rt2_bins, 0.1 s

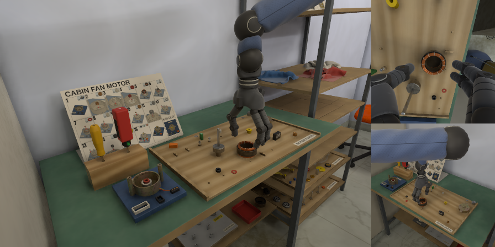R 677 -296 79, 0 0 -100, -100 -3 0, 86, tips 0 -55 177, 15 53 178, -15 53 178. Base. Camera 193 267 445, 78 -50 -39, -56 -82 -7

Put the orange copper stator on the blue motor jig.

0 127 128 124 128 128 128 111 128 128 128 128 128 128 128 128 128 128 128 128
